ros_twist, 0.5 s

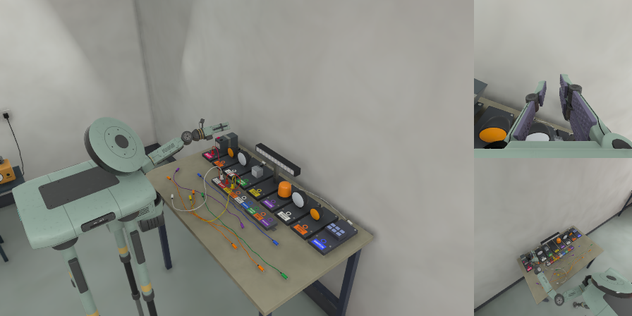R 892 341 283, 98 -20 7, -20 -76 62, 24. Base. Camera -169 -1246 1301, 49 68 -55, 81 -59 -1

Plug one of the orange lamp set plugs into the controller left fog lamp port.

twist: {linear: {x: -0.004, y: -0.069, z: 0.039}, angular: {x: -1.34, y: -0.29, z: 0.17}}
gripper: {position: 0.024}
cmd_vel: {linear: {x: 0.000, y: 0.000}, angular: {z: 0.000}}
